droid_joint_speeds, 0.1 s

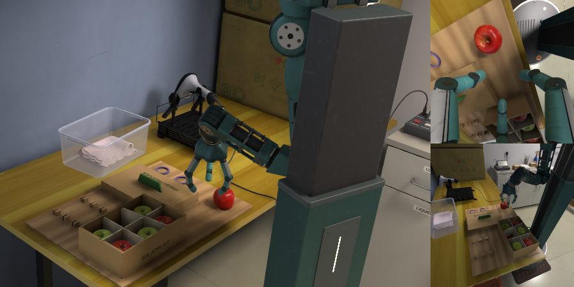R joints -39 -20 132 -38 -98 -116, 273 70 855, 0 1 -100, -82 58 0, 70, tips 0 -43 152, 38 22 152, -38 22 152. Torso joints 712. Base. Camera -961 928 1714, 74 -52 -44, -54 -84 9

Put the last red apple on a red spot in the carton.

[0.60, 0.06, -0.03, -0.03, -0.08, 0.04, 0.53, 0.000, 0.000, 0.000, 0.000, 0.000, 0.000, 0.000, 0.000, 0.000, 0.000, 0.000, 0.000, 0.00]
